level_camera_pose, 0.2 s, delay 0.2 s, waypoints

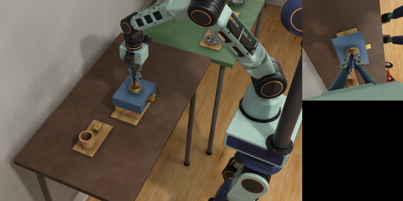R -68 1144 1218, 0 100 1, 91 0 -42, 5. Base. Camera 1299, 0 72 70, 100 0 0
R483786554500600501591500458005 B500500500

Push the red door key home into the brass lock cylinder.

R483788554500600501591501459000 B500501500
